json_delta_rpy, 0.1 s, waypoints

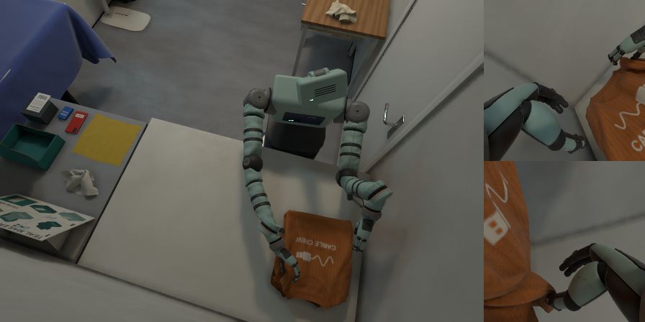R 845 -2 129, 70 13 -70, 40 74 54, 39, tips 12 14 104, 17 65 105, 4 65 106. L 701 209 263, 25 2 -97, -96 13 -25, 50, tips 13 -8 105, 18 -71 105, 3 -70 105. Base. Camera 931 -185 1315, -42 -6 -91, -15 99 1

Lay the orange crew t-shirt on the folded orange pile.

{"right": {"position": {"x": 0.5, "y": 2.5, "z": -1.9}, "rotation": {"roll": -6.1, "pitch": 2.4, "yaw": -0.8}, "grip": 0.50, "thumb": {"thumb_x": -0.3, "thumb_y": -0.7, "thumb_z": 0.0}, "index": {"index_x": 0.0, "index_y": 0.3, "index_z": -0.3}, "middle": {"middle_x": 0.0, "middle_y": 0.3, "middle_z": 0.2}}, "left": {"position": {"x": 0.3, "y": 0.0, "z": -0.2}, "grip": 0.61, "thumb": {"thumb_x": -0.1, "thumb_y": 0.2, "thumb_z": 0.0}, "index": {"index_x": 0.0, "index_y": 0.1, "index_z": -0.2}, "middle": {"middle_x": 0.0, "middle_y": 0.2, "middle_z": 0.2}}, "base": {"forward": 0.2, "left": 0.0, "turn_left": 0.0}}
